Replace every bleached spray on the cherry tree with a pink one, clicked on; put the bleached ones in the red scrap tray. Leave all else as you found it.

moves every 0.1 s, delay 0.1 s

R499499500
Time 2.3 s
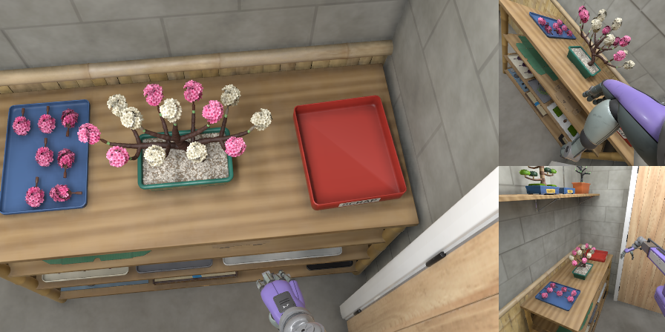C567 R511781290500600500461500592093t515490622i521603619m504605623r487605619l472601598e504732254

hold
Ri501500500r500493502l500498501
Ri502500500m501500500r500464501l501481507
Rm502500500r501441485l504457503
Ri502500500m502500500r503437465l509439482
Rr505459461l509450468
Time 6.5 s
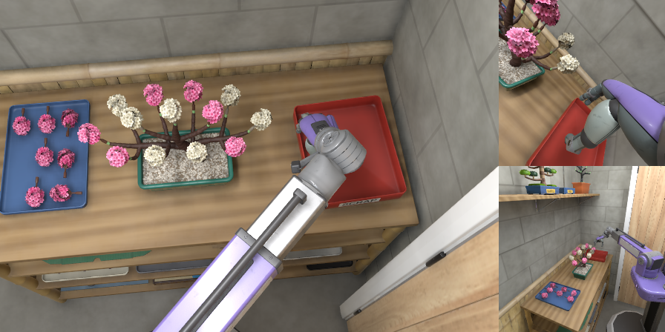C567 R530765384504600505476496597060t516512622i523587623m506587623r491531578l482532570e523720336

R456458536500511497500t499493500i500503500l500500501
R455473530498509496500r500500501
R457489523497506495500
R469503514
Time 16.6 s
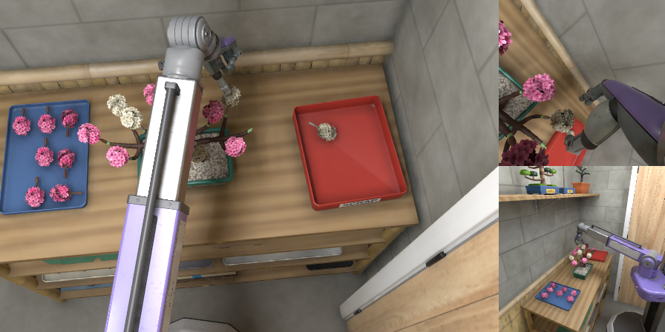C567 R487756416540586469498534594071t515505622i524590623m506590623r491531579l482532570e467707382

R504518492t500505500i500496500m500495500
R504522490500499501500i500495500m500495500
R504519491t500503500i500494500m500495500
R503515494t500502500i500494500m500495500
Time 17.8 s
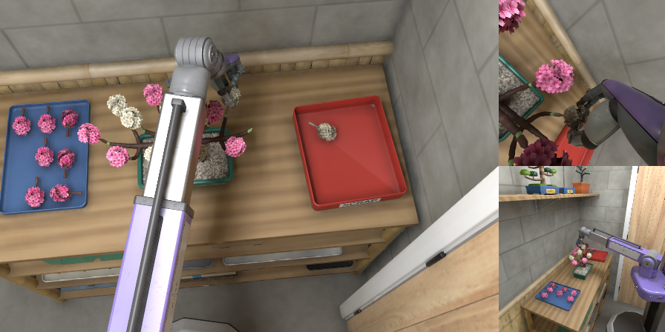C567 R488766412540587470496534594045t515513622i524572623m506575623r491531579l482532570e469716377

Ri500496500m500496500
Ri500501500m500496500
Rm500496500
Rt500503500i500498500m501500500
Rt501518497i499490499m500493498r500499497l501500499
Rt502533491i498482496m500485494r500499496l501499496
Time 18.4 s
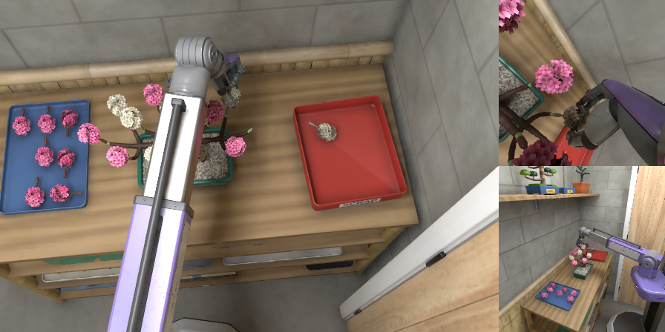C567 R488766412540587470496534594043t515513622i524571623m506571623r491531579l482532570e469716378

Rt504542484i497477493m499479491
R500497500t504541485r500499496l501499496
R501493502t504542484i497475493m499478491r500499496l501499496
R502488504r500499496
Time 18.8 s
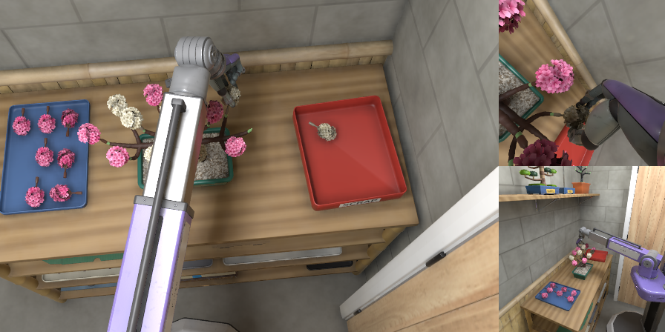C567 R488766412539587470497534594039t516516622i524569623m507570622r492530575l483531566e469716377

R503483505r500499496l501500496
R503484504r500499496l501500496
R502489503
R501494502t505543483m497478491r500499496l501500497
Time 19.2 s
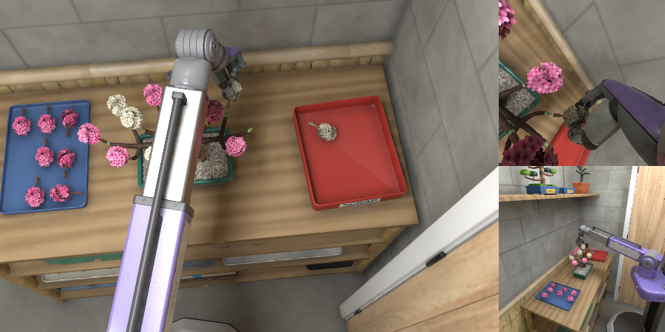C567 R489761414539587470496534594039t515515622i525569623m508569622r492529570l483531561e470711379

R501497500
Rt506543483r500500496l500500498
R500499499
hold
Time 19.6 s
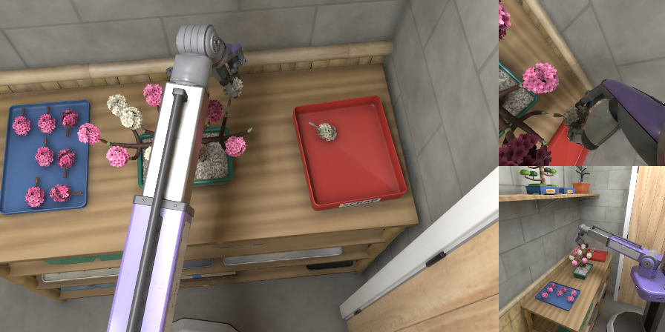C567 R490760415539587470496534594039t515515622i525569623m506569623r492528567l484531558e470710380

R505502497501501501500t504537487i497480494m499483493r500500497
R516507493502502503500t503532490i497482496m500485495
R531514488503505507500t503528492i497484496m500487496
R545521483505508511500t502525493i498486497m500489496
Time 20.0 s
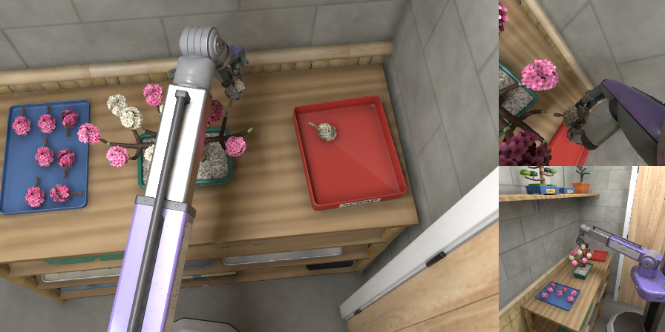C567 R493762413537588471497533594039t516515622i524569623m506569623r492528565l483531557e477712377

R555525479507511513500t502523494i498486497r500501498
R561527477509514514500t502521495i498487497m499489496
R564529475511516514500t501520496
R564530474513516514500t501519496i499488498m499490497
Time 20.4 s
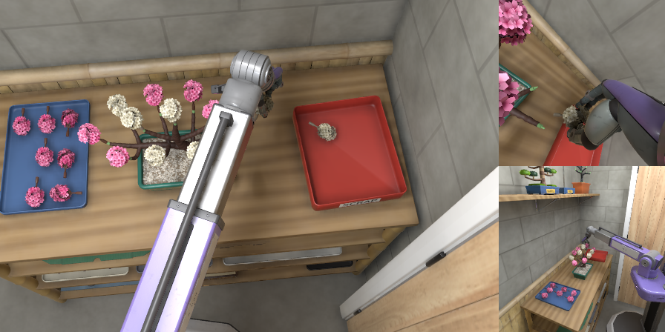C567 R515773405515596476508523597040t516515622i524569623m506569623r492529564l483531557e503722366

R562533473514517514500m500491498
R560535472515518515500i499489498m500492498
R556539471515519516500t501519496
R551544470515520517500
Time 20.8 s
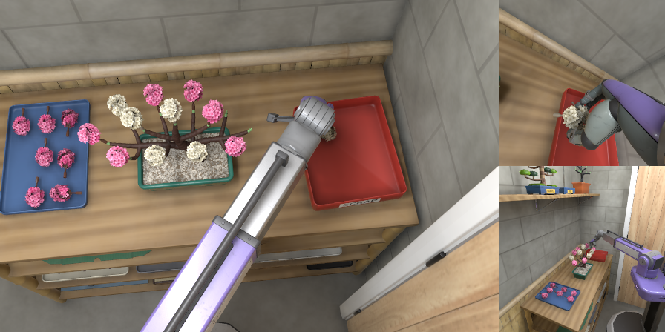C567 R539786396491599494528508596040t516514622i524569623m507569623r492529564l483531557e527738348

R543549472514519516500
R532551475511516514500
R521549480508511510500t501518496
R514545485504506505500
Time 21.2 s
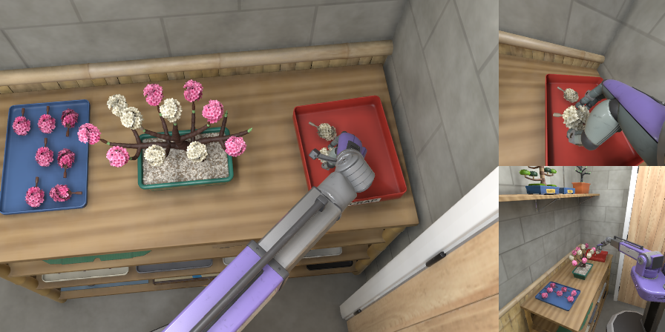C567 R554806386470594516549501587040t516514622i524569623m507569623r492529564l483531557e541759333

R509536490
R506526493500501500500
R504515496
hold
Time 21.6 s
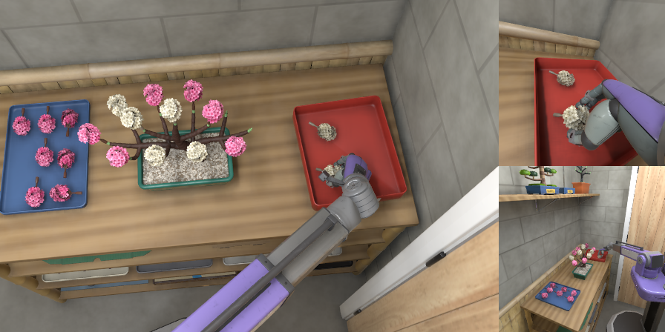C567 R558820382468593520553500585040t516515622i524569623m507569623r492529564l483531557e544769330

hold
hold
R499500500t500509499i499495499m500495499r500500499
R499501500t500499500i500499500m500499500r500500501
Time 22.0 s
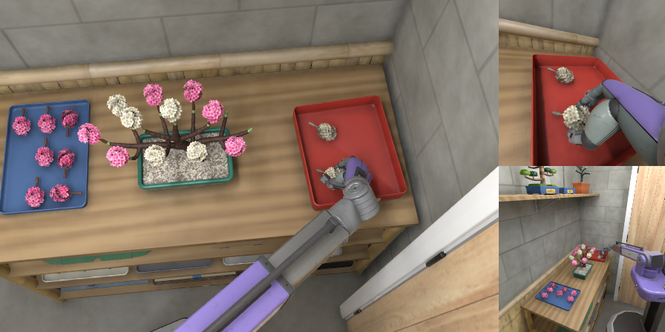C567 R558820382468593520553500585040t516515622i524569623m507570623r492529564l483531557e544770330

R499500500i500501500m500501500r499500500
Rr500500499
Rt500499500i500501500m500501500r500500499
Ri500501500m500501500
Rt500495500i500505500m500505500r500500501
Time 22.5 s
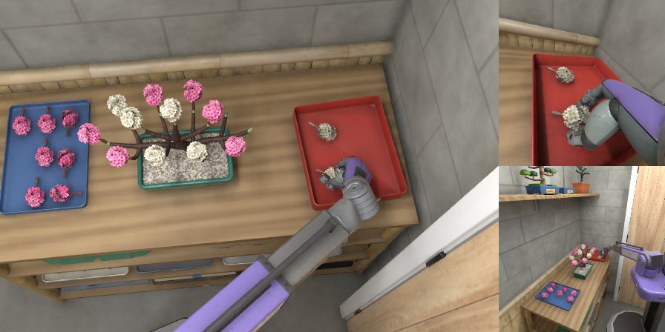C567 R558821382468593520553500585044t516513623i524571623m507571624r493529565l483531557e544770330

R500497500t500494499i500510499m500511499r499500503l500499505
R500490499t499493499i500513499m500513499r499501509l499500509
R500481498t499492499i500513499m500513499l499500507
R497468496498501499500t499494500i500510500m500509500r499501506l500501504
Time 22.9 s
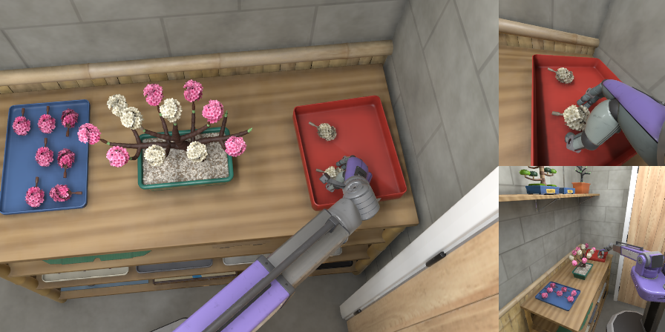C567 R558818382468593520553500585062t516506622i524582623m507583623r492529571l482530563e544767330

R491456495496501499500t500497500r500502504l500502505
R480446493492503498500t500501500r500502504l500502506
R469442492489505497500t500502500r500501503
R460441492487507496500t500503500
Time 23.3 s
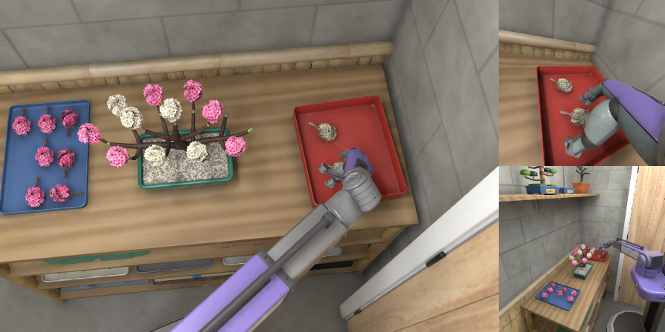C567 R553801379471595514555505583073t515502622i524590623m507590623r492531577l482532569e535748330

R454442493487508495500
R451445494488509495500
R449447495489509494500
R446449496490510494500
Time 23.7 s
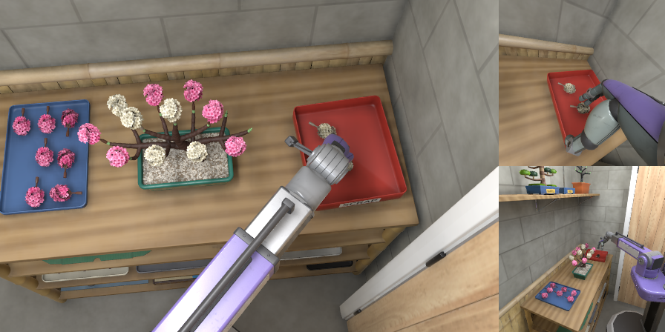C567 R536778376478598501565514574070t515505622i524590623m507590623r491531578l482532570e513726333

R443452496491511493500
R440456496493511493500
R438459496493511493500
R436463496494511492500
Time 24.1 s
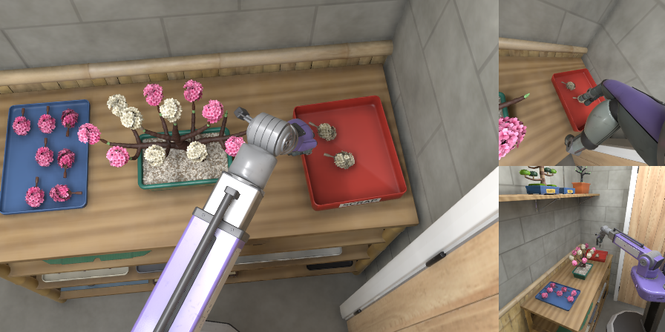C567 R513760374488599493577514562070t515505622i524590623m507590623r491531578l482532570e487711336

R434468496493512491500
R431475497493512491500
R431482499492512490500
R438493502492510489500
